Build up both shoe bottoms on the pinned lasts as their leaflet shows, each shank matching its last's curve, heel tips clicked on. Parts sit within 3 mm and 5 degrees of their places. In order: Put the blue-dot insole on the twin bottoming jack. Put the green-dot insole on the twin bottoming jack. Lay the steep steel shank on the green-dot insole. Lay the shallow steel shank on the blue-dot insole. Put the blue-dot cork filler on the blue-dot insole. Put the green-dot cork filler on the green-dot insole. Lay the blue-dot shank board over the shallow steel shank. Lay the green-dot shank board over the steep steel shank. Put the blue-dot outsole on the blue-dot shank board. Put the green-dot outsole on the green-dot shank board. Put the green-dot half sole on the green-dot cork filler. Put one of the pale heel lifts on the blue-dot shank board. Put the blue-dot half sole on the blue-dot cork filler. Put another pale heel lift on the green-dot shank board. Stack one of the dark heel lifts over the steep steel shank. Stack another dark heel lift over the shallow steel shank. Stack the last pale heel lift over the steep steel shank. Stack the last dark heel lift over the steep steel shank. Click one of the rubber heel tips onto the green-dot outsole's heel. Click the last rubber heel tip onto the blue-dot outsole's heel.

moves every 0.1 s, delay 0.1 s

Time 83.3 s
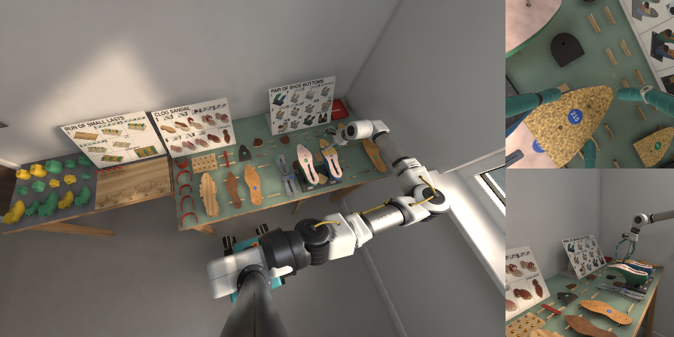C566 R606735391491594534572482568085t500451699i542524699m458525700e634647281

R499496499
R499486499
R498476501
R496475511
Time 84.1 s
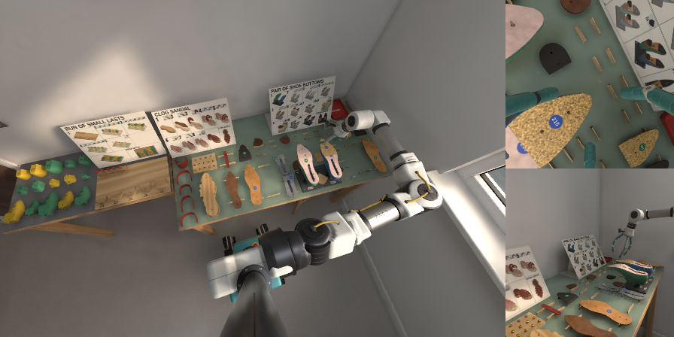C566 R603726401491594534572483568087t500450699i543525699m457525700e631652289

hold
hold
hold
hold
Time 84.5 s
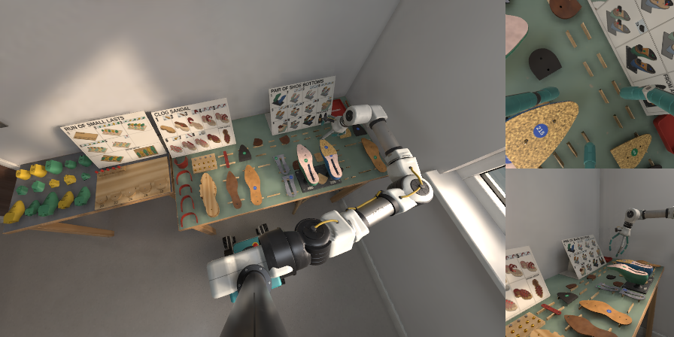C566 R602726404491594534572483568087t500450699i543525699m457525700e630653292

hold
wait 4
B499498500
B496490500
B492478500
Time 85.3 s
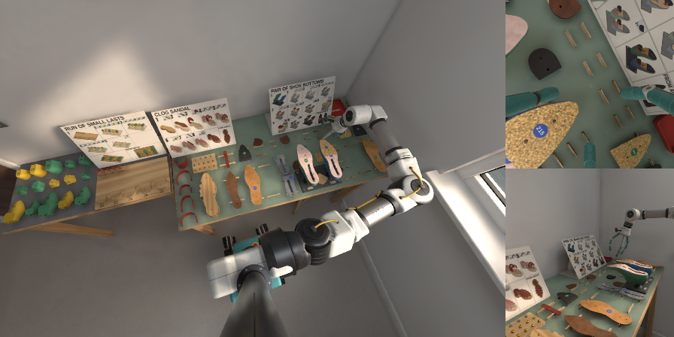C566 R603726404491594534572482568087t500450699i543525699m457525700e632653292

B487466500
R506502500 B483456500
B481449500
B479445500
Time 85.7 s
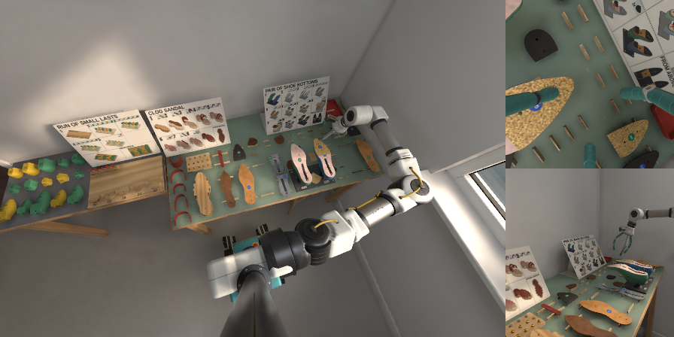C566 R606726405491594534572482567087t500450699i543525699m457525700e637653293

B478444500
R498497498 B478445500
R496496497501500499500 B480448500
B482454500
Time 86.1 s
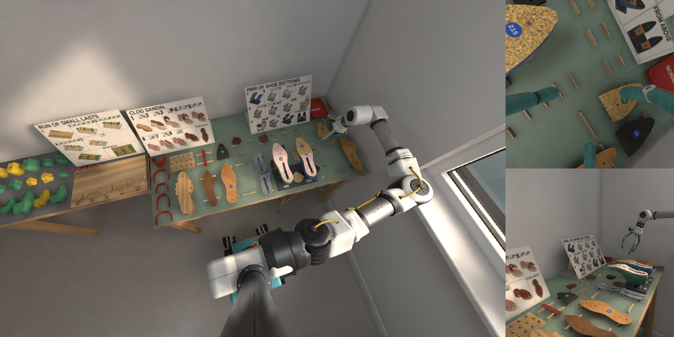C566 R603726404491594534572483568087t500450699i543525699m457525700e633653292

B485462500
B489472500
B494484500
hold
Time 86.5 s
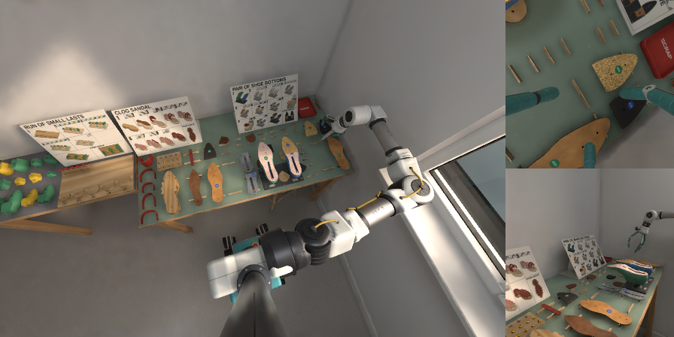C566 R600726403491593535572482567087t500450699i543525699m457525700e627653291

hold
hold
hold
hold
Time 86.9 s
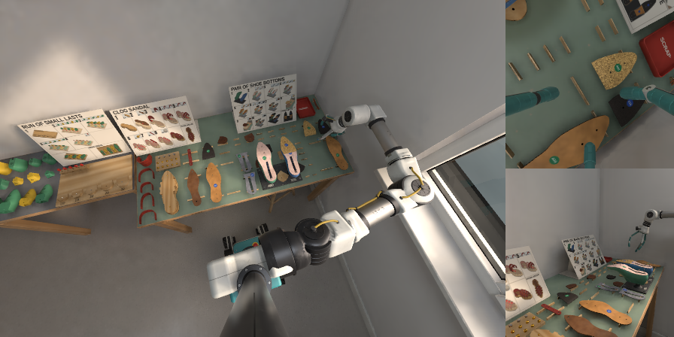C566 R601725404492593535571481567087t500450699i543525699m457525700e630653291

hold
hold
hold
hold
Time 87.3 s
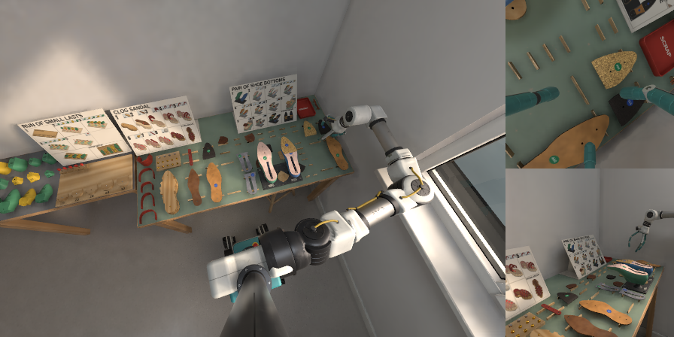C566 R603726404491593534572482567087t500450699i543525699m457525700e630653292

hold
R498495503500501500500t500496500i504502500m497502500
R497493507500505502500
R495498515499516506500
R494506521499529511500
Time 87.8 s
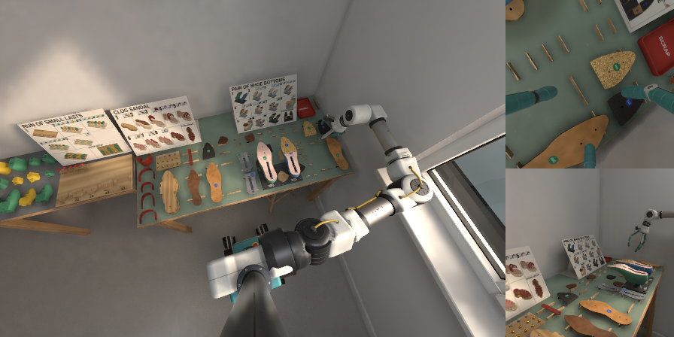C566 R602725406491593535574483565094t500446699i546527699m454527700e629654294

R492513525499538515500m499500500
R492514526499543517500
R493514525498544518500
R493513524498545519500
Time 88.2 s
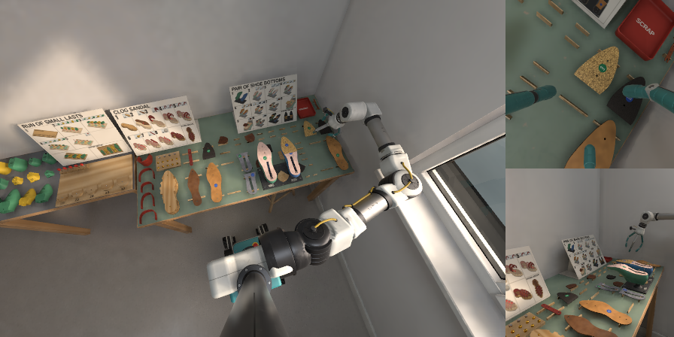C566 R600729415491593537597500526095t500446699i546527699m453527700e625659301

R493513523498545519500
R493513522498545519500
R494513522498545519500
R494513522498544520500
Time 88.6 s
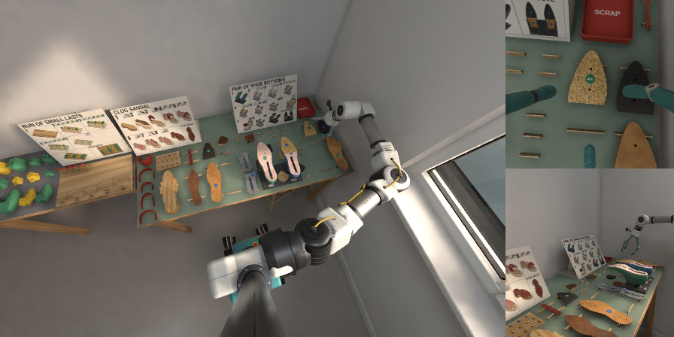C566 R598735423490592539593523471095t500446699i546527699m453527700e620663307

R493513524498544520500
R492514524498544520500
R492515527498544520500
R492516527498541520500
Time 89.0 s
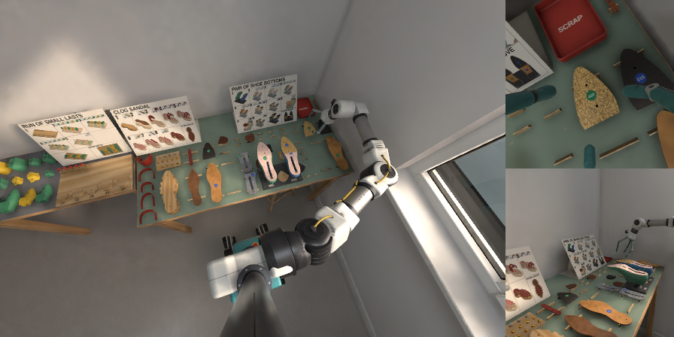C566 R596740432489590542557540429095t500446699i546527699m453527700e614668314

R493518522498530515500
R495519515499518508500
R497513507
hold
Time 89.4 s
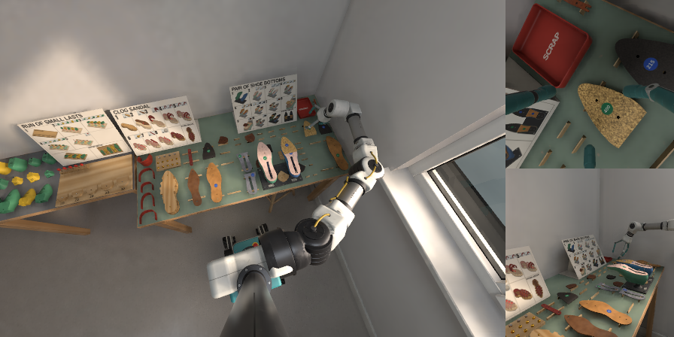C566 R594747440488589543523545414095t500446699i546527699m453527700e608672319

R499499499501500500500
hold
hold
R497507500
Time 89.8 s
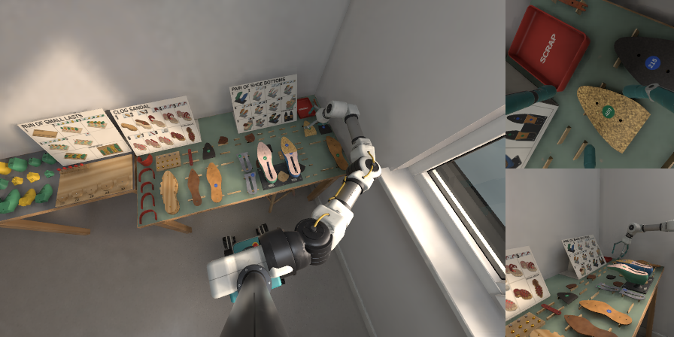C566 R594748441489589544522545414095t500446699i546527699m453527700e608672319

R496515501
R495520501
R497518500
R498516499
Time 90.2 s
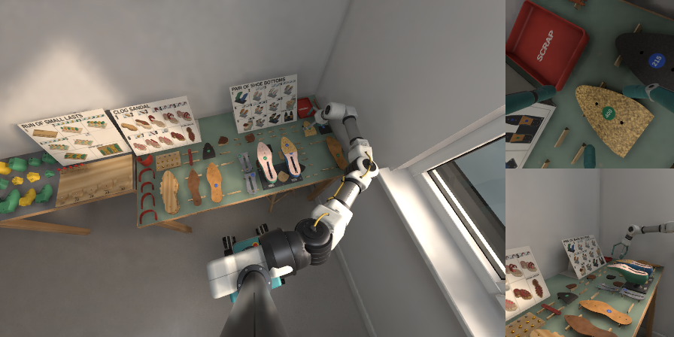C566 R593753442489589544522545414095t500446699i546527699m453527700e606675320

R498513498
R498508499
hold
hold
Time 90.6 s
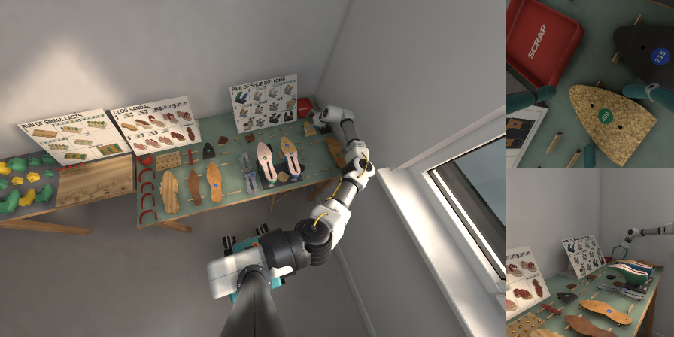C566 R593758442489589544522545414095t500446699i546527699m453527700e605677321

Rt500503500i497499500m502499500
Rt500509500i493496500m507496500
Rt500512500i489494500m510494500
Rt500510500i491494500m510494500
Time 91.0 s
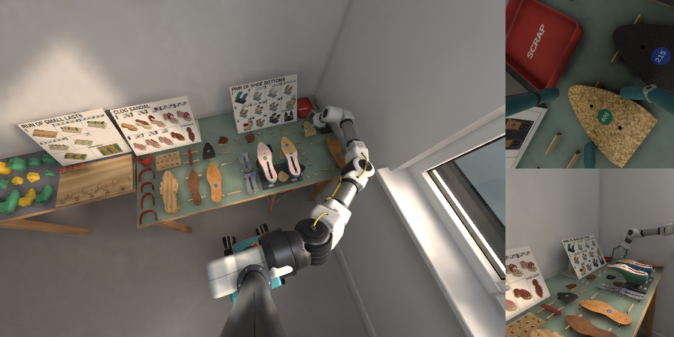C566 R593758442489589544522545414079t500455699i540523699m459523700e605677321

Rt500502500i497499500m503499500
Rt500501500i497499500m503500500
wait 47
R499497498
R499496498
R499493498
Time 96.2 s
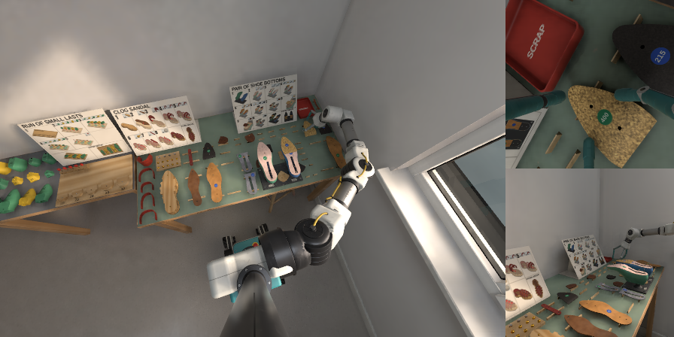C566 R593758442489589544522545414071t500459699i537520700m462521700e605677321

R499486499
R499477499
R499463499
R498451498
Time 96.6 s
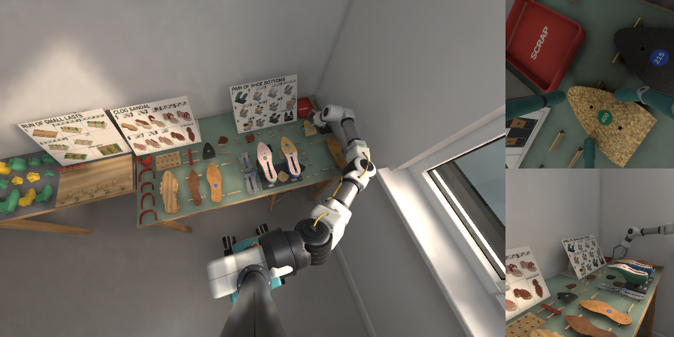C566 R593753442489589544522545414071t500459699i537520700m462521700e607674320

R494443494
R487441489e511476497
R473451480499500499500
R461464472497500499500
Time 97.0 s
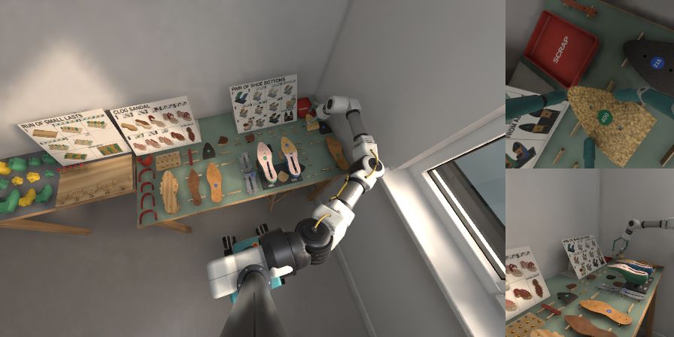C566 R590735440489589544522546414071t500459699i537520700m462521700e611666318

R451479465
R447488462496500500500
R445493460496500500500
R444494460495500499500
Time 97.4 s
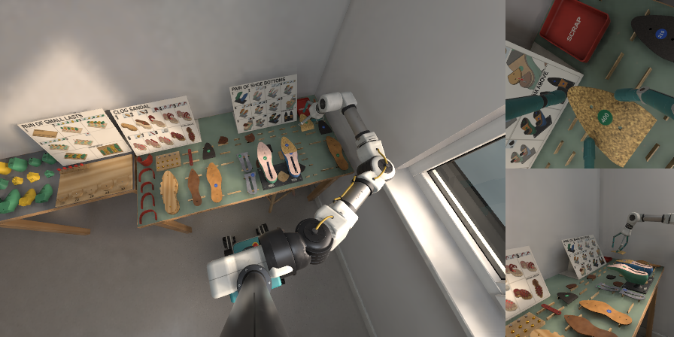C566 R574728428490591541522543412071t500459699i537520700m462521700e615663315

R444494461495499499500
R444494461495499499500
R444494461495500499500
R444494460495500499500
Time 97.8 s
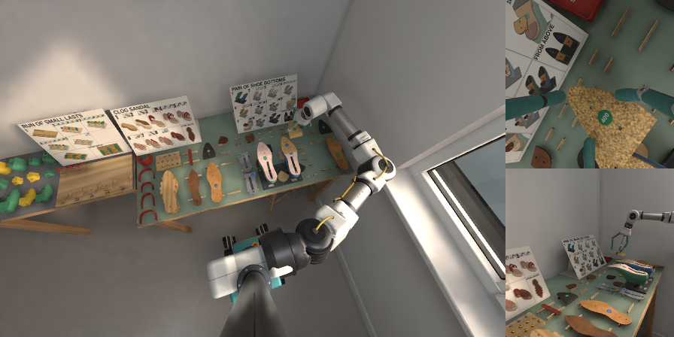C566 R555726415491593537523538410071t500459699i537520700m462521700e613663317

R444494461495500499500
R445494461495500499500e485501515
R444494461496500499500e484501516
R445494461496500499500
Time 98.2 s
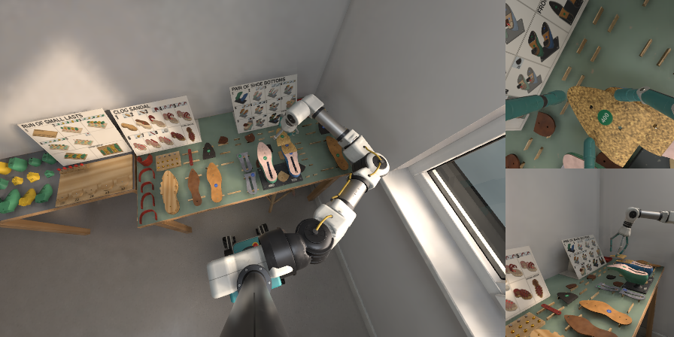C566 R535725401492595532523533408071t500459699i537520700m462521700e608664322

R448495463
R454496467497500500500
R466503475
R478509483
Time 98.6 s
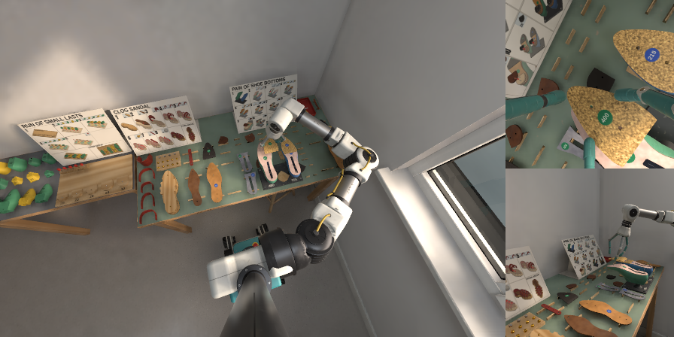C566 R518723389493596529523530407071t500459699i537520700m462521700e601665328

R489510491
hold
hold
hold
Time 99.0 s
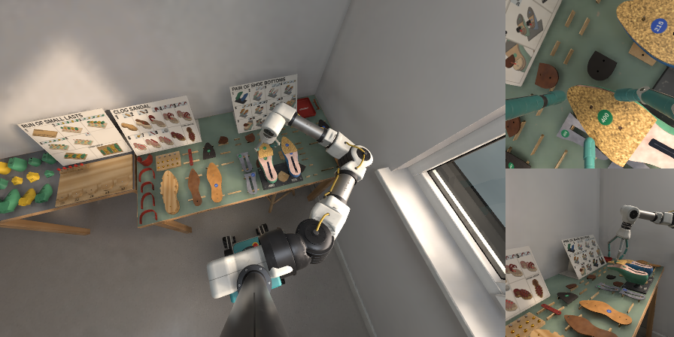C566 R514727386493596528523529407071t500459699i537520700m462521700e600666329

hold
hold
R500499499
R501499499
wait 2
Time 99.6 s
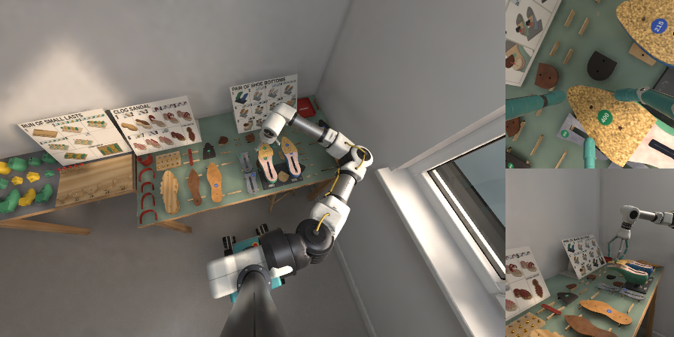C566 R515727386493596528523529407071t500459699i537520700m462521700e600666329

hold
R496501500498500499500
R493503502496501499500
R493503502496501499500
hold
